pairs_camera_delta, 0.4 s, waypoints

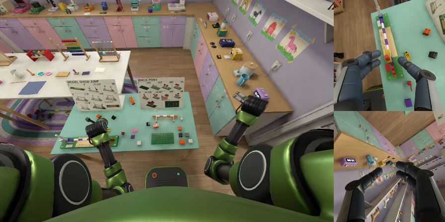R 451 -84 686, 8 -43 90, -86 -48 -15, 29, tips 0 -24 146, 12 22 147, -12 22 146. L -483 134 758, -65 40 65, 24 -70 68, 37, tips 0 27 145, 12 -27 147, -12 -27 146. Base. Head -2 58. Camera 1694, 0 -53 -85

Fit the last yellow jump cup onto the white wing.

R: position x=+0 y=+0 z=+0 rotation rx=+0.2 ry=+0.3 rz=-0.1 grip=+1 thumb thumb_x=+0 thumb_y=-1 thumb_z=-1 index index_x=+0 index_y=+0 index_z=-1 middle middle_x=+0 middle_y=+0 middle_z=+0 | L: position x=-39 y=-54 z=+16 rotation rx=+10.9 ry=-11.3 rz=-2.1 grip=+1 thumb thumb_x=+0 thumb_y=+0 thumb_z=+0 index index_x=+0 index_y=-1 index_z=+0 middle middle_x=+0 middle_y=-1 middle_z=+1 | base forward=+0 left=+0 turn_left=+0.0 | head pan=-0.2 tilt=+0.0
